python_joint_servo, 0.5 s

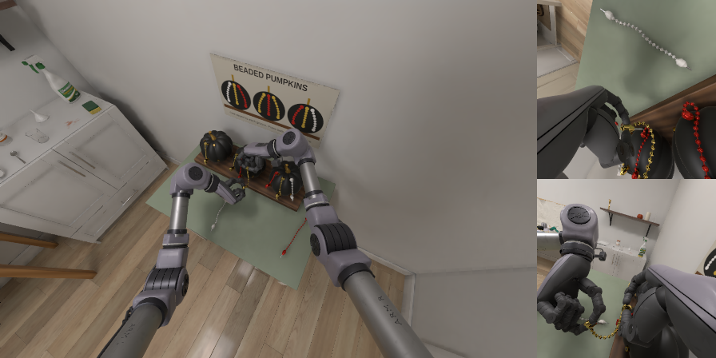R joints 49 -10 44 -133 79 129, 610 87 1009, -22 38 -90, 49 84 24, 2, tips 15 33 108, 22 55 109, 5 45 63, -12 43 56, -28 40 50. L joints 26 9 76 -128 99 -23, 559 92 953, 53 -77 -36, 67 13 73, 1, tips 14 -34 108, 22 -55 109, 5 -45 63, -12 -43 55, -28 -40 51. Torso joints 575. Base. Head 0 60. Camera 227 0 1592, 50 0 -87, 0 -100 0
right.servo_j([0.853, -0.180, 0.761, -2.328, 1.375, 2.250])
right.gripper.move(0.002)
right.move_thumb(0.015, 0.033, 0.108)
right.move_index(0.022, 0.055, 0.109)
right.move_middle(0.005, 0.045, 0.063)
right.move_ring(-0.012, 0.043, 0.056)
right.move_little(-0.028, 0.040, 0.050)
left.servo_j([0.459, 0.151, 1.332, -2.228, 1.736, -0.409])
left.gripper.move(0.001)
left.move_thumb(0.014, -0.034, 0.108)
left.move_index(0.022, -0.055, 0.109)
left.move_middle(0.005, -0.045, 0.063)
left.move_ring(-0.012, -0.043, 0.055)
left.move_little(-0.028, -0.040, 0.051)
torso.move(0.575)
base.move(0.000, 0.000, 0.000)
head.move(0.002, 1.046)

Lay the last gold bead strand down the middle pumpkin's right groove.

right.servo_j([0.781, -0.160, 0.808, -2.232, 1.216, 2.340])
right.gripper.move(0.000)
right.move_thumb(0.016, 0.040, 0.106)
right.move_index(0.022, 0.050, 0.107)
right.move_little(-0.028, 0.040, 0.051)
left.servo_j([0.405, 0.139, 1.154, -1.970, 1.466, -0.563])
left.gripper.move(0.000)
left.move_thumb(0.016, -0.044, 0.104)
left.move_index(0.021, -0.045, 0.104)
left.move_little(-0.027, -0.039, 0.051)
